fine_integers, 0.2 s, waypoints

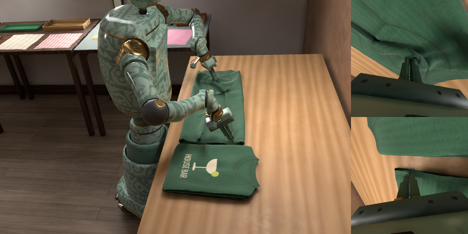R 458 -275 38, 45 0 -89, -88 -18 -44, 5. L 356 221 54, 38 -1 -93, -46 87 -20, 4. Base. Camera 523 -1519 993, -19 81 -56, 98 17 -10
45800,-27472,3801,-21442,17941,-5056,483,35580,22076,5356,-7123,26740,-1532,417,0,0,0

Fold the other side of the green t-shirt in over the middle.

44583,-27474,4001,-22218,17434,-4874,663,35663,22041,5384,-6997,26776,-1562,635,19,0,0
